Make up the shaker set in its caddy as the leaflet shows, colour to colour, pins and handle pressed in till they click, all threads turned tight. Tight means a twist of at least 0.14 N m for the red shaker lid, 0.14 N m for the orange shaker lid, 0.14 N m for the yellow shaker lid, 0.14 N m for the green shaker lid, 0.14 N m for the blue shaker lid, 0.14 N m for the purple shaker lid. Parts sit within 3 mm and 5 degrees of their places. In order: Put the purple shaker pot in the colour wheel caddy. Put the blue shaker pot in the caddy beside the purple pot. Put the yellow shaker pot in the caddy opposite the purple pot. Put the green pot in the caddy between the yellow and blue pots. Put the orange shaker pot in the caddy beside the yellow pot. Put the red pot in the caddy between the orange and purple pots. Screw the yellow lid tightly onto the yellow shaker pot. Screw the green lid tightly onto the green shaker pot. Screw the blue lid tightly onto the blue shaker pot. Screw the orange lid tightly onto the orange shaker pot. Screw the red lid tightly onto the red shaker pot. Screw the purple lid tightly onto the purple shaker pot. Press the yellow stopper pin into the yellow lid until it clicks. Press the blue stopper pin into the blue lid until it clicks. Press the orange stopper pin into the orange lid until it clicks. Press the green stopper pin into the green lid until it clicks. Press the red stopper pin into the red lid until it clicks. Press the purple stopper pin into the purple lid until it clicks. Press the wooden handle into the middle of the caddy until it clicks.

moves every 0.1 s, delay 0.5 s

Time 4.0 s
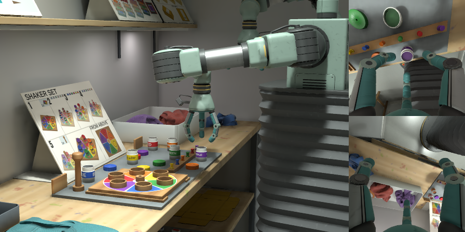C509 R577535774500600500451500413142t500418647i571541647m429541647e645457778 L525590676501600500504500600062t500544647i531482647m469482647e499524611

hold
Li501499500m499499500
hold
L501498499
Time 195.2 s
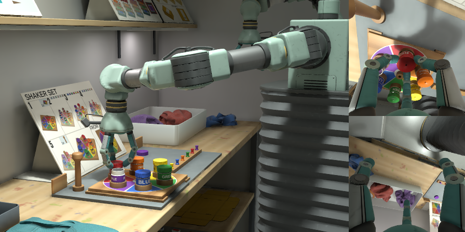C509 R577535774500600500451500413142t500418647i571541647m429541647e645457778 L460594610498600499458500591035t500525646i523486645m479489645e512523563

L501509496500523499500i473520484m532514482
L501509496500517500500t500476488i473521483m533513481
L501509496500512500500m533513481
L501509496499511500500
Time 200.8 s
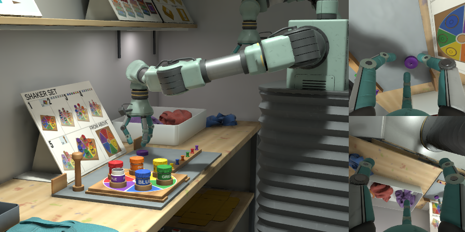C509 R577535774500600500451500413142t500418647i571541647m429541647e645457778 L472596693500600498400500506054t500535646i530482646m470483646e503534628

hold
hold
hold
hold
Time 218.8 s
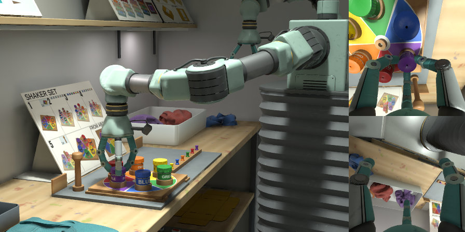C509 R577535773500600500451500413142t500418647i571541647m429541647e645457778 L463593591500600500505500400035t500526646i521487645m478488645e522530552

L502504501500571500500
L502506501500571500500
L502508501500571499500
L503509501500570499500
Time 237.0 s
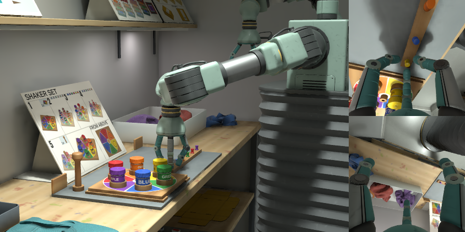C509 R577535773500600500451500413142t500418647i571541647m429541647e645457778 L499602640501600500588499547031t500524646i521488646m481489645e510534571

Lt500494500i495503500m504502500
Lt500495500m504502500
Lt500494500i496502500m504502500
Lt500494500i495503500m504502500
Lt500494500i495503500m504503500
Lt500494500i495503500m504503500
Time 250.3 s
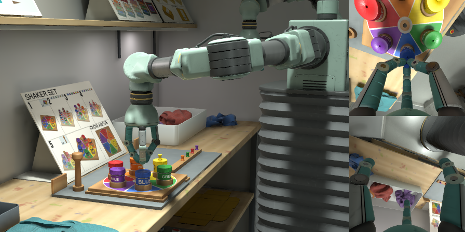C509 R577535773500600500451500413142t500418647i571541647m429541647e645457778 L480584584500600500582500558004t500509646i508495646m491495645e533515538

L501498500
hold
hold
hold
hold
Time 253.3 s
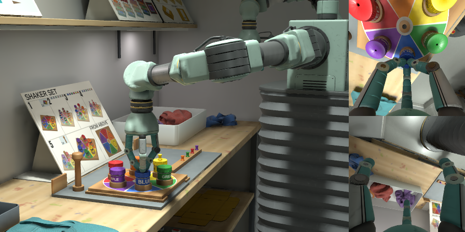C509 R577535773500600500451500413142t500418647i571541647m429541647e645457778 L480590585500600500582500558004t500509645i508495646m491495645e532516539

Lt500502500i502499500m498499500
L501498501t500503500i503498500m497498500
L501496501t500505500i505497500m496497500
L502489501t500508500i508495500m494496500
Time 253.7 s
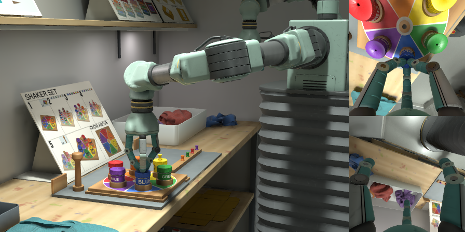C509 R577535773500600500451500413142t500418647i571541647m429541647e645457778 L480590585500600500581500558004t500510645i508495646m490495645e532516539

L503482504i506496500m496497500
L506476514t500503501i503498501m497498501
L511475529t500501501
L517480547
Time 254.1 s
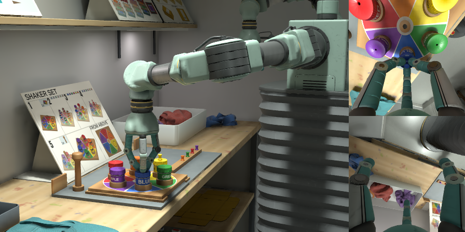C509 R577535773500600500451500413142t500418647i571541647m429541647e645457778 L480590585500600500581500559010t500513646i511494646m488493646e532516539

L522488561
L525496568
L525501571
L526505571500501500500
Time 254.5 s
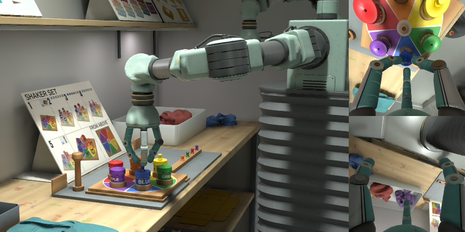C509 R577535773500600500451500413142t500418647i571541647m429541647e645457778 L481584587500600500581500559024t500520646i517490646m483490646e532515539

L526507571
L526508570
L526508570
L526509570
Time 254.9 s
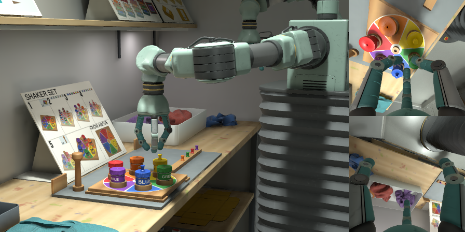C509 R577535773500600500450500413142t500418647i571541647m429541647e645457778 L488581608500600500581500559024t500520647i517490647m482490647e525517546

L526511569
L523514564
L521516556
L516517542
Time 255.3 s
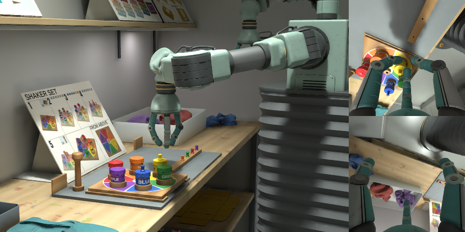C509 R577535773500600500451500413142t500418647i571541647m429541647e645457778 L496583632500600500581500558024t500520647i517490647m482490647e513523561

L512517529
L507515515501501500500
L504511507
hold
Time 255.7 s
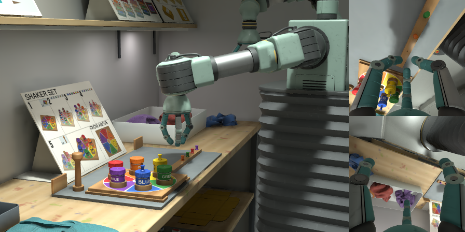C509 R577535774500600500451500413142t500418647i571541647m429541647e645457778 L505588655500600500581500558024t500520647i517490647m482490647e504529583

hold
L500500499
hold
hold
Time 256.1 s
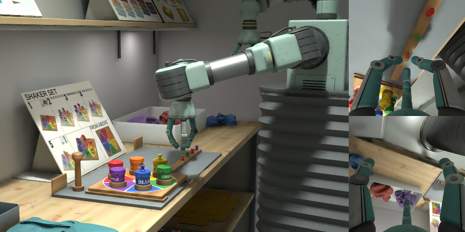C509 R577535774500600500451500413142t500418647i571541647m429541647e645457778 L508594666500600500581500558024t500520647i517490647m482490647e502534595

hold
hold
L500499498
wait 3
L501504499
L501510499
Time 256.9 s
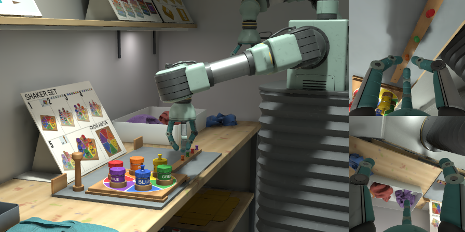C509 R577535774500600500450500413142t500418647i571541647m429541647e645457778 L508595666500600500582500558024t500520647i517490647m482490647e503535596

L501515499
L501516499500500501500
L501513499
L501509499
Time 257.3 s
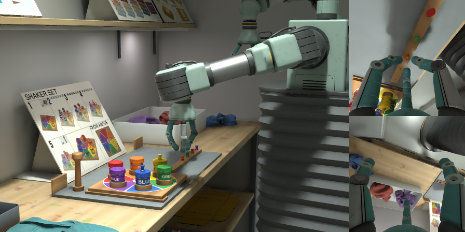C509 R577535774500600500451500413142t500418647i571541647m429541647e645457778 L508595666500600500582500558024t500520647i517490647m482490647e503535595

L500504499500500500500
hold
hold
hold
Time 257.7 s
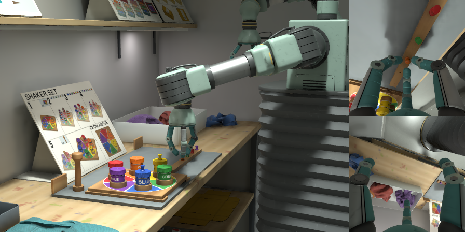C509 R577535774500600500451500413142t500418647i571541647m429541647e645457778 L508600666500600500582500558024t500520647i517490647m482490647e503537595

Lt500496500i496502500m504502500
Lt500495500i495503500m505503500
Lt500495500
Lt500495500i495503500m505503500
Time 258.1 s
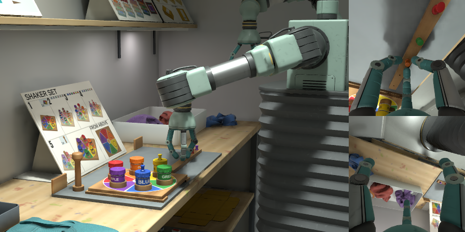C509 R577535774500600500451500413142t500418647i571541647m429541647e645457778 L508602666500600500582500558024t500520647i517490647m482490647e504539595

Lt500495500i495503500m505503500
Lt500495500i495503500m505503500
Lt500499499i498501499m502501499
Lt500494497i492505495m508505495
Lt500489494i486508490m515508490
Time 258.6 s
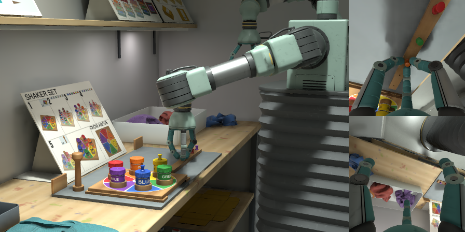C509 R577535774500600500451500413142t500418647i571541647m429541647e645457778 L508602666500600500582500558014t500515647i513493647m487492647e504539595

Lt500486492i482510488m518510488
L501498499
L500492499
L498485496i484510490
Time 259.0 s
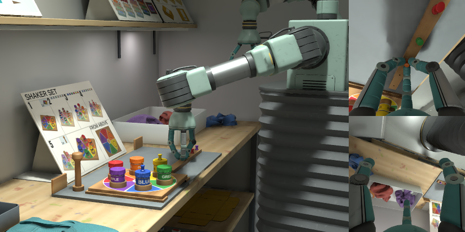C509 R577535774500600500451500413142t500418647i571541647m429541647e645457778 L508602666500600500582500558009t500512647i510494648m489494648e504539595

L491481488
L483480477
L473481463
L465480454
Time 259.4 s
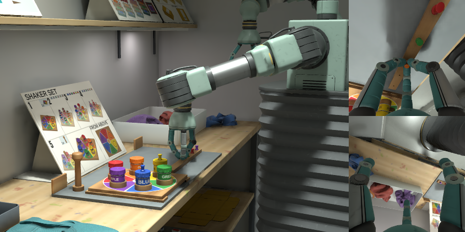C509 R577535774500600500451500413142t500418647i571541647m429541647e645457778 L508602666500600500582500558004t500510645i508495646m491495646e504539595

L460480447
L459480446
L459481446
L460482447
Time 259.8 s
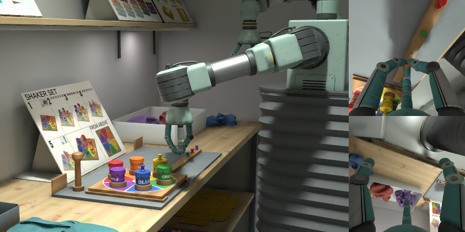C509 R577535774500600500451500413142t500418647i571541647m429541647e645457778 L505596661500600500582500558004t500510645i508495646m491495646e503535592

L463484451
L467486457
L474490466
L480494474
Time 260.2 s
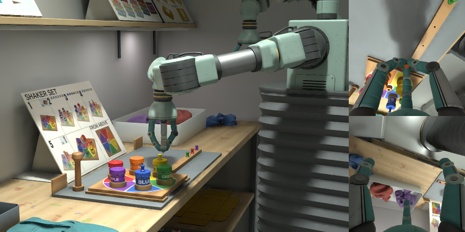C509 R577535773500600500451500413142t500418647i571541647m429541647e645457778 L491590644500600500582500558004t500510645i508495646m491495646e506528577

L488497483
L494499490
L498500495
hold
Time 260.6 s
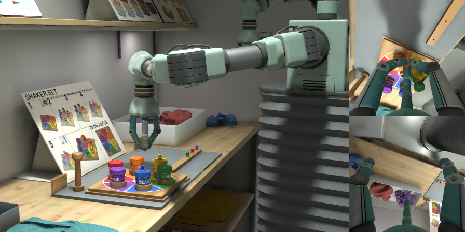C509 R577535773500600500450500413142t500418647i571541647m429541647e645457778 L478585627500600500582500558004t500510645i508495646m491495646e511522566

hold
hold
hold
hold
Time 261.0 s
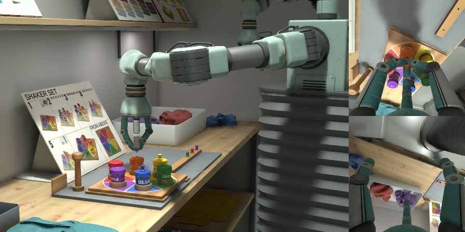C509 R577535773500600500451500413142t500418647i571541647m429541647e645457778 L474584622500600500582500558004t500510645i508495646m491495646e512520563

hold
L502498501
Lt500489494i485511489
hold
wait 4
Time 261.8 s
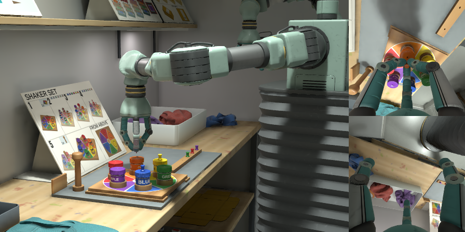C509 R577535773500600500451500413142t500418647i571541647m429541647e645457778 L473584621500600500582500558004t500510645i508495646m491495646e512520562

L501500500
L501502500
L501505500
L501506500
L501505500
L501505500
L501505500
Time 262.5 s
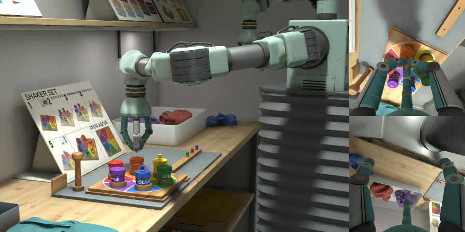C509 R577535773500600500451500413142t500418647i571541647m429541647e645457778 L474584622500600500582500558004t500510645i508495646m491495646e512520562

L501505500
L501505500
L501505500
L501506500
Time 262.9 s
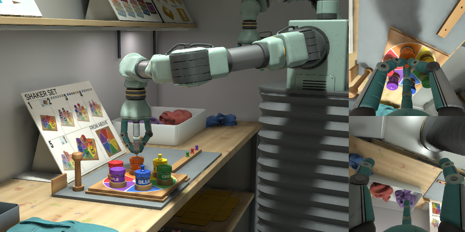C509 R577535773500600500451500413142t500418647i571541647m429541647e645457778 L474587622500600500582500558004t500510645i508495646m491495646e512521563

L501508500
L501509499
L501510499
L501509499
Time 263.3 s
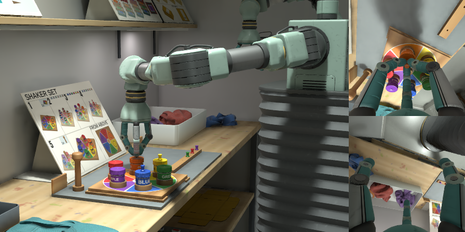C509 R577535773500600500451500413142t500418647i571541647m429541647e645457778 L473588622500600500582500558004t500510645i508495646m491495646e512522563

L501499499
Lt500488494i484509490
hold
hold
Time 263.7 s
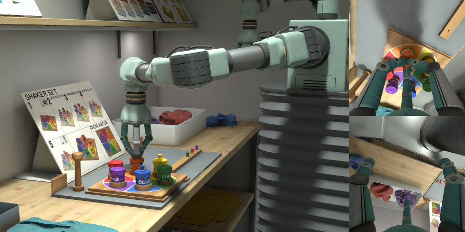C509 R577535773500600500451500413142t500418647i571541647m429541647e645457778 L474590622500600500582500558004t500510645i508496645m491495645e512523563

hold
hold
L501499500500499500500t500493496i490506494m510506494
L501498500500498500500t500499499i498501499m502501499
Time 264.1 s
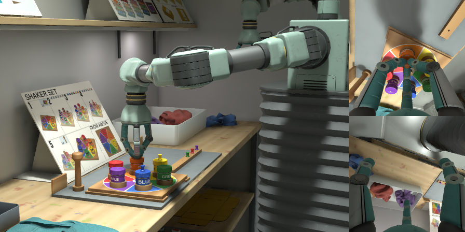C509 R577535773500600500450500413142t500418647i571541647m429541647e645457778 L474590622500600500582500558004t500510645i508496645m491495645e512523563

Lt500501500i501499500m499499500
Lt500502500i502499500m498499500
L501498500t500503500i503498500m497498500
L501496500t500506500i506497500m495497500
